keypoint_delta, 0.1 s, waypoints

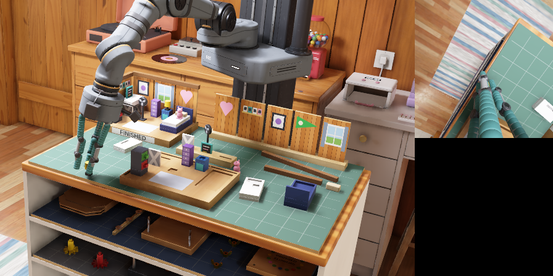R -264 635 1295, -23 97 -8, -74 -13 66, 23. Base. Camera 681, 3 38 92, 100 -7 0

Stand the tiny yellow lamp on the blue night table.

R502483501497499504506501496 B500500500
